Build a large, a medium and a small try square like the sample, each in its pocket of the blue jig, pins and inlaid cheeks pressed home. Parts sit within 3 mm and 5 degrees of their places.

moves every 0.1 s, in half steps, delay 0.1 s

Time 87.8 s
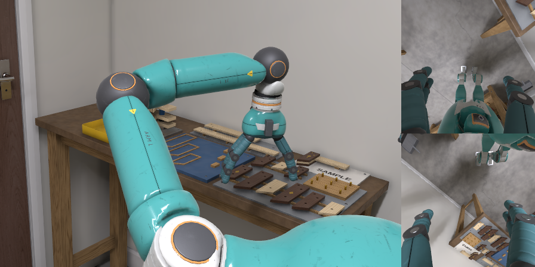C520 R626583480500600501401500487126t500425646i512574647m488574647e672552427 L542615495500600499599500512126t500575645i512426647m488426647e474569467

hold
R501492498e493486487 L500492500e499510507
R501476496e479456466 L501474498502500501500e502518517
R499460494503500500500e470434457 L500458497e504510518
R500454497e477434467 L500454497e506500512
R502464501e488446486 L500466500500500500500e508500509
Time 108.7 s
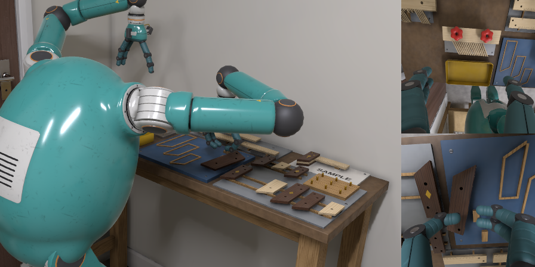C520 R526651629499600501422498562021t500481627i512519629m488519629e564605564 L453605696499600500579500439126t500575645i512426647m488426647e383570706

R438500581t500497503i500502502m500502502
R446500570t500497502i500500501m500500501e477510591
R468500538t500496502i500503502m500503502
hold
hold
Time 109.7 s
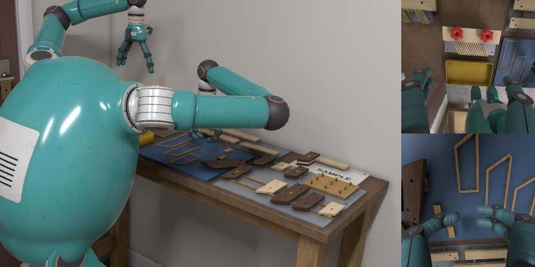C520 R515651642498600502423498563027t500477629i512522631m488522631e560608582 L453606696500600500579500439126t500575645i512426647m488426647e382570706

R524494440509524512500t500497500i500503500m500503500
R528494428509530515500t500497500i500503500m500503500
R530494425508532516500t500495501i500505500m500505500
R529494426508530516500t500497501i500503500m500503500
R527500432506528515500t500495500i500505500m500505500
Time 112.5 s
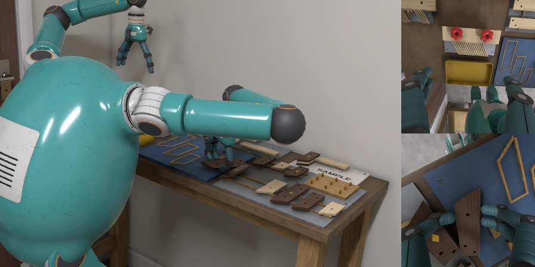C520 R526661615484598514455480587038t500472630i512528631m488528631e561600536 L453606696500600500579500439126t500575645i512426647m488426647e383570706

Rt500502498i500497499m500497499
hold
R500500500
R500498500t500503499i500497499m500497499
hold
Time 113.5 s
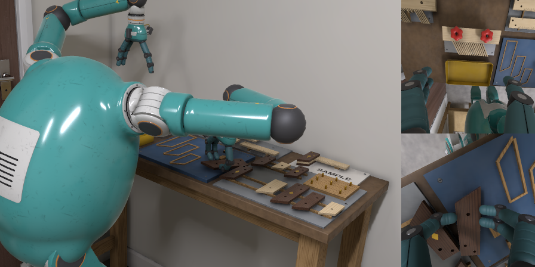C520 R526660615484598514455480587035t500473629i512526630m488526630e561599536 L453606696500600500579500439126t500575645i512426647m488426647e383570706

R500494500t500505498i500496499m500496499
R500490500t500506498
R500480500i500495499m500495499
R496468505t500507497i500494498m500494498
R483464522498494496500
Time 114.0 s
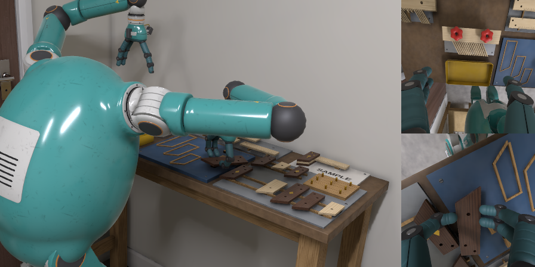C520 R526656615484598514455480587035t500474629i512526631m488526631e561598536 L453606696500600500579500439126t500575645i512426647m488426647e383570706

R466468544496488495500
R450482565498484493500t500508497i500493497m500493497e515540618
R443494577497482490500e506538636
R438498581496480492500
R435500581496480492500
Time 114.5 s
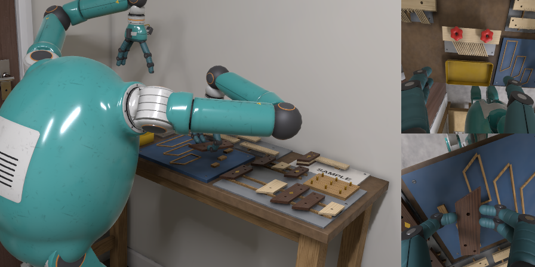C520 R514651630489599510442486580035t500474629i512526631m488526631e564606560 L453605696500600500579500439126t500575645i512426647m488426647e383570706

R435502581496480492500
R438500581496480492500
R436500579496480492500
R437502578496482492500
R446514570498484493500
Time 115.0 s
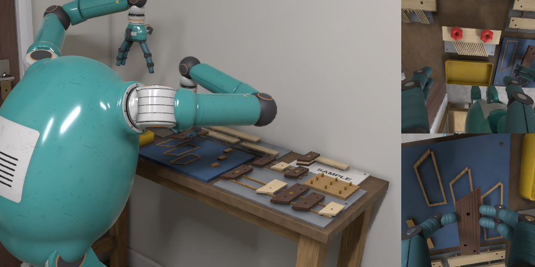C520 R495651654496600502426495567035t500473630i512526631m488526631e550610602 L453606696499600500579500439126t500575645i512426647m488426647e383570706

R456526554498486496500
R475534529500492497500
R493536509
R500526500
R501512498
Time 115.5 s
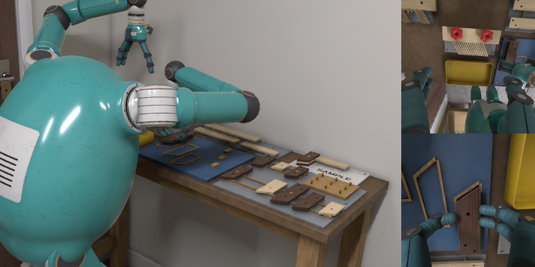C520 R488659662499600501422499562035t500473630i512526631m488526631e543613611 L453606696500600500579500439126t500575645i512426647m488426647e383570706

hold
R500500500
hold
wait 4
R497502500507498508500
R494504501511498511500
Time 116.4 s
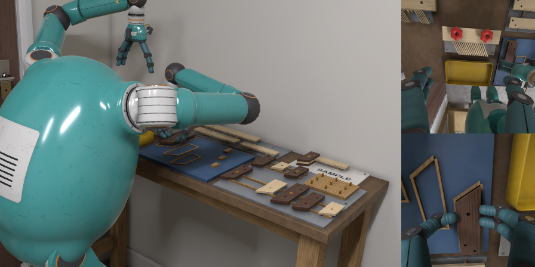C520 R488659662498600502422497562035t500473630i512526631m488526631e543614610 L453606696500600500579500439126t500575645i512426647m488426647e382570706

R497506500508500509500
R500506500
hold
R504502498
R505502496
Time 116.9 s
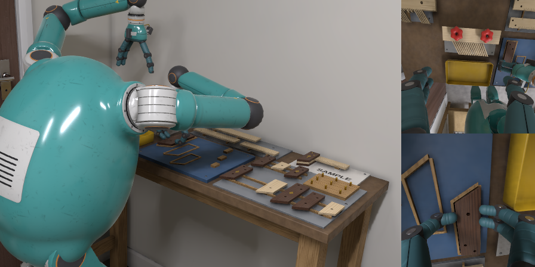C520 R488661662492599507422490561035t500473630i512526631m488526631e546616607 L453606696500600500579500439126t500575645i512426647m488426647e382570706

R504502498500500497500
R500502500496500495500
R499502502493500492500
R499504502495500494500
R499504502496500495500
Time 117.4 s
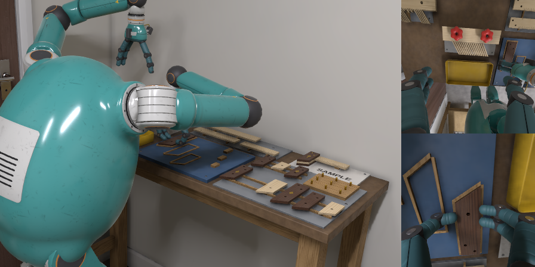C520 R488661662496600504421495562035t500473630i512526631m488526630e545616608 L453606696500600500579500439126t500575645i512426647m488426647e382570706

R500502500
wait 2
Rt500504498i500496499m500497499
Rt500500501i500499500m500499500
Rt500498500i500502500m500502500
Rt500497500i500503500m500503500
Rt500495500i500505500m500505500
hold
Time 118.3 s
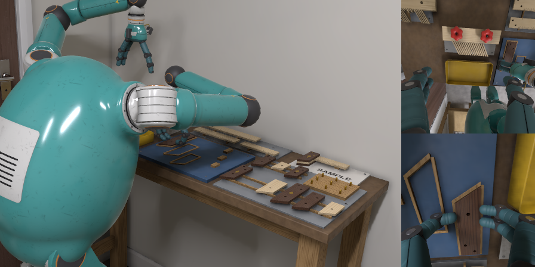C520 R488662662498600503421497562037t500472630i512527631m488527631e544615609 L453606696500600500579500439126t500575645i512426647m488426647e382570706

Ri500502500
Rm500501500
hold
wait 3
R500478500
R504458498t500501500
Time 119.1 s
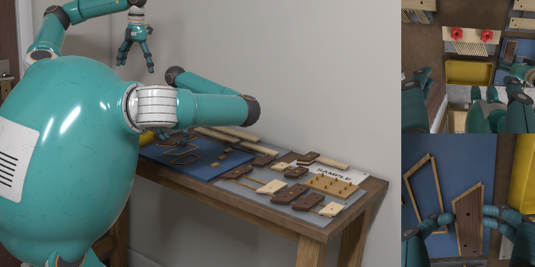C520 R488661662498600503421497562045t500468630i512530631m488530631e544614610 L453606696500600500579500439126t500575645i512426647m488426647e382570706

R527450491
R554454479i500499500m500499500
R577470469e544474443
R589490463t500501500
R596500461497502500500m500499500
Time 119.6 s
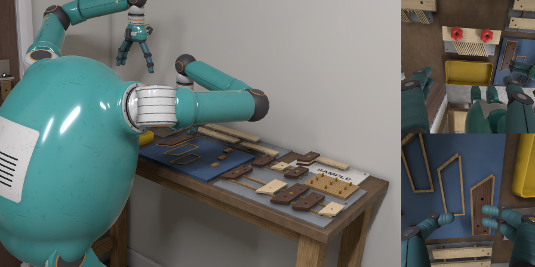C520 R499651658498600503421497562043t500469630i512530631m488530631e550608602 L453606696500600500579500439126t500575645i512426647m488426647e382570706

R596502461t500501500
R596500461t500501500i500499500m500499500
R595500459
R595500459t500503499i500498499m500498499
R596500461t500501500i500499500m500499500
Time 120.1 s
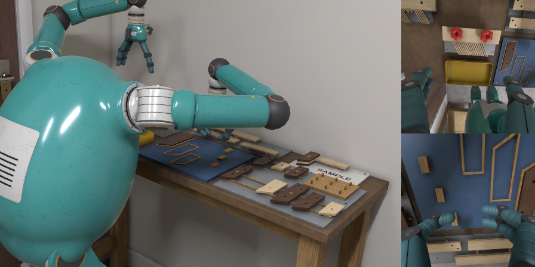C520 R526650647498600502422497562041t500470630i512529631m488529631e561606580 L453606696500600500579500439126t500575645i512426647m488426647e382570706

R596502461498502499500t500504499i500497499m500497499
R595500462t500501500i500499500m500499500
R593500461t500503499i500497499m500498499
R589502463t500498501i500500501m500500501e502482451
R576508470t500499501e501486463
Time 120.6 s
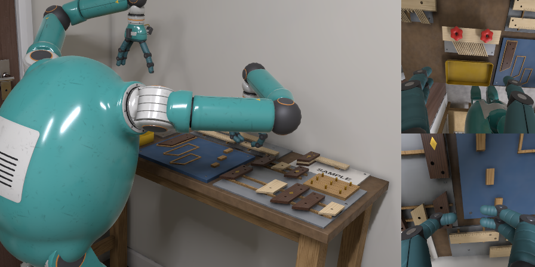C520 R555651635498600502422497563036t500473629i512526630m488527630e564602559 L453606696500600500579500439126t500575645i512426647m488426647e382570706

R557516476
R531520486
R511518496
R500514500
hold
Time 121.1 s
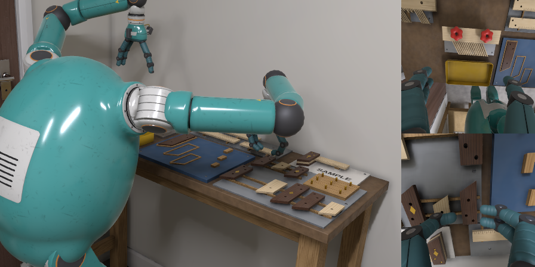C520 R565654631498600502422497563037t500472630i512527631m488527631e564602555 L453605696500600500579500439126t500575645i512426647m488426647e383570706

hold
hold
R500500500499500502500
hold
hold
R499510502
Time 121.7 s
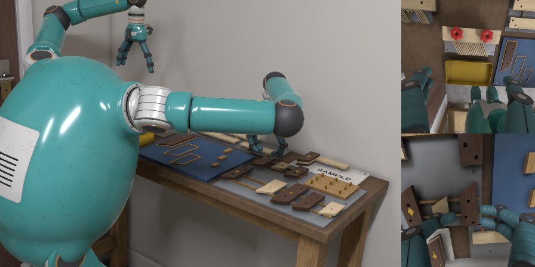C520 R565655631498600501422497563037t500472630i512527631m488527631e564602555 L453606696500600500579500439126t500575645i512426647m488426647e383570706

R498522503501498498500
R499524502
R499520502500498500500
R499516502
R500512500
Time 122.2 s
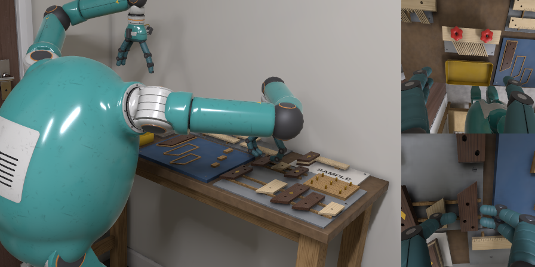C520 R565660631498600502422498562037t500472630i512527631m488527631e564604555 L453606696500600500579500439126t500575645i512426647m488426647e383570706

R500506500
R500502500
Rt500504500i500495500m500496500
Rt500505500m500495500
Ri500495500m500495500
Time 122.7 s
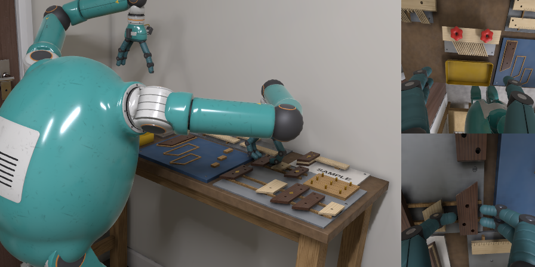C520 R565661632498600502422498562036t500473630i512526631m488527631e564605555 L453606696500600500579500439126t500575645i512426647m488426647e383570706

Rt500503500i500495500m500495500
Rt500497500i500499500m500495500
Rt500499499i500498499m500499499
Rt500501498m500499499
R500500500i500498499m500499499
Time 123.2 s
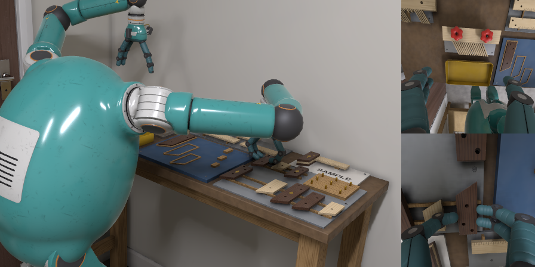C520 R565661632498600502422498562029t500475630i512521631m488521631e564605555 L453606696500600500579500439126t500575645i512426647m488426647e383570706

R500498500t500504499i500497499m500497499
hold
Ri500496499
Rt500505499m500496499
Rt500505498i500495499
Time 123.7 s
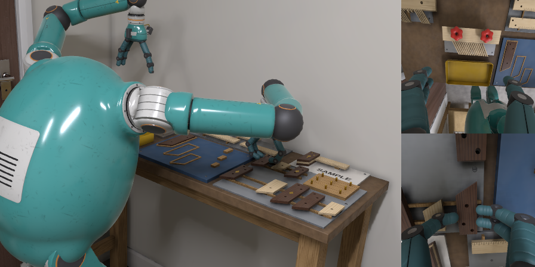C520 R565661632498600502422498562027t500476630i512520630m488520630e564605555 L453606696500600500579500439126t500575645i512426647m488426647e383570706

R500496500t500506497i500495498m500495498
R500482500
R497464500t500508497i500494498m500494498
R473456499
R443460499t500509496i500493497m500493497
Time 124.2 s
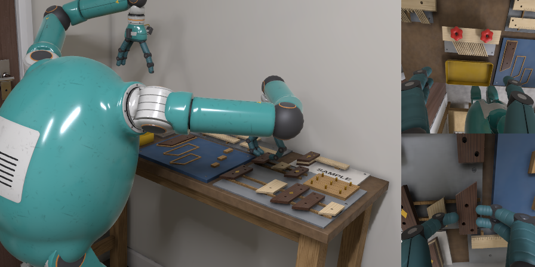C520 R564656631498600502422498562027t500476630i512520631m488520631e564603555 L453606696500600500579500439126t500575645i512426647m488426647e383570706

R418474498
R402490495
R395498495
R397500496502500501500e500502523
R397500496e499502534
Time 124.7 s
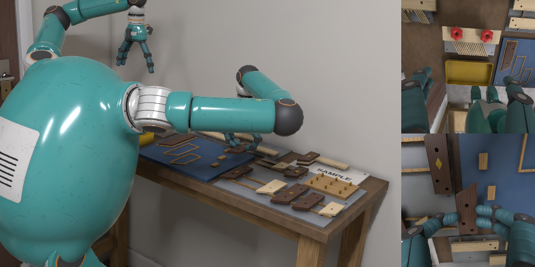C520 R542651630499600502422498562027t500476630i512520631m488520631e564602558 L453606696500600500579500439126t500575645i512426647m488426647e383570706

R397500496
R397500496
R398500497
R406508498500500500500
R417518496
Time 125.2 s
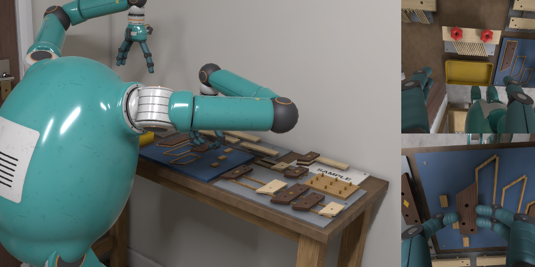C520 R514651629499600502422497562027t500476630i512520631m488520631e563605571 L453606696500600500579500439126t500575645i512426647m488426647e383570706

R450530496
R481538498
R498530499
R500516500
R500506500502500501500
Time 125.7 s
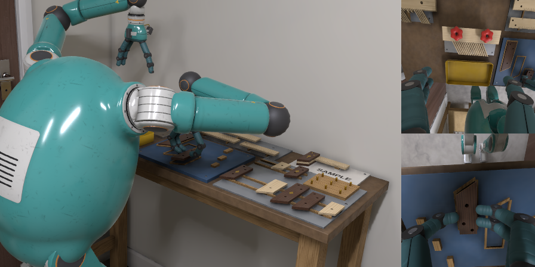C520 R502659628499600502422498562027t500476630i512520631m488520631e560611580 L453606696500600500579500439126t500575645i512426647m488426647e383570706

hold
hold
hold
hold
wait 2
R500500500504500505500
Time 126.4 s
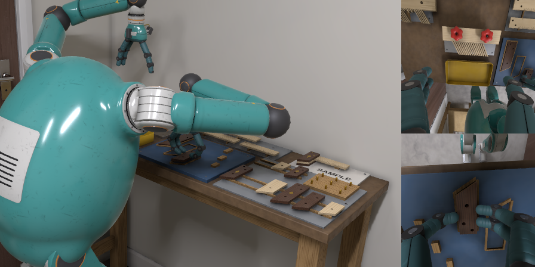C520 R502660628498600503422497562027t500476630i512520631m488520631e560612579 L453606696500600500579500439126t500575645i512426647m488426647e383570706

R499502502505500509500
R497506500504500508500
R498508499
R501504498
R504502498
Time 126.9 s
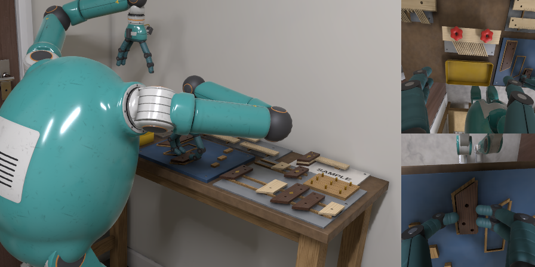C520 R501661628493600506422491562027t500476630i512520631m488520631e561613576 L453606696500600500579500439126t500575645i512426647m488426647e383570706

R504502498
R504502498498500499500
R503502500496498495500
R500504500495500491500
R499504502493500492500
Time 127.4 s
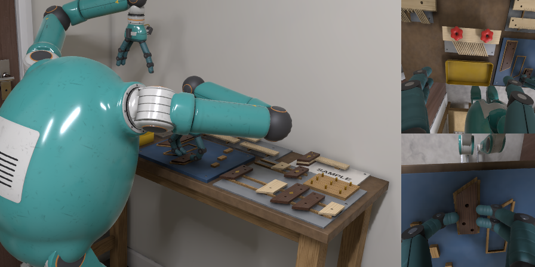C520 R502661628496600504421494561027t500476630i512521631m488521631e561613576 L453606696500600500579500439126t500575645i512426647m488426647e383570706

R499502502494500495500
hold
R500502500
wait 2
Rt500505498i500496499m500496499
Rt500500501i500499500m500499500
Rt500498500i500502500m500502500
Rt500497500i500503500m500503500
Rt500495500i500505500m500505500
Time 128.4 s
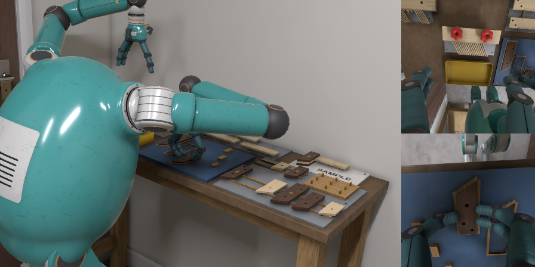C520 R502662628499600501421499562027t500476630i512521631m488521631e560613580 L453606696500600500579500439126t500575645i512426647m488426647e383570706

Ri500505500m500505500
Rt500498500
hold
hold
Rt500501500
hold
